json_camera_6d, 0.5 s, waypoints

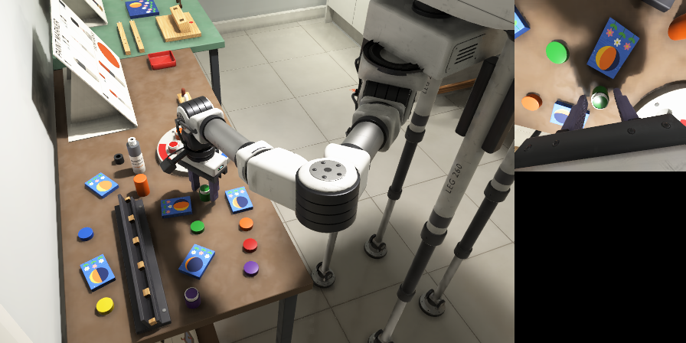R -126 45 1024, -1 72 70, -82 -41 41, 48. Base. Camera 1534, 1 -72 -70
{"arm": {"position": [-0.126, 0.045, 1.024], "rotation": [-0.579, 0.564, -0.588, -0.815, -0.409, 0.410], "gripper": 0.048}, "base": [0.000, 0.000, 0.000]}

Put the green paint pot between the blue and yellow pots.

{"arm": {"position": [-0.127, 0.045, 1.023], "rotation": [-0.578, 0.563, -0.590, -0.816, -0.410, 0.408], "gripper": 0.021}, "base": [0.000, 0.000, 0.000]}
